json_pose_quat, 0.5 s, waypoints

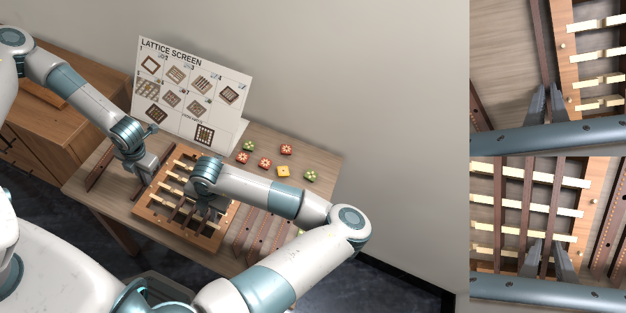R 420 -121 26, -1 0 -100, -1 -100 0, 25. L 441 125 18, 0 0 -100, -4 -100 0, 11. Base. Camera 98 -303 940, 51 18 -84, 41 -91 5
{"right": {"position": [0.420, -0.121, 0.026], "rotation": [0.000, -1.000, 0.006, 0.003], "gripper": 0.025}, "left": {"position": [0.441, 0.125, 0.018], "rotation": [0.000, 1.000, -0.018, -0.001], "gripper": 0.011}, "base": [0.000, 0.000, 0.000]}

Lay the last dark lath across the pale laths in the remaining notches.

{"right": {"position": [0.425, -0.132, 0.057]}, "left": {"position": [0.440, 0.119, 0.054], "rotation": [-0.003, 1.000, -0.017, 0.001], "gripper": 0.000}}
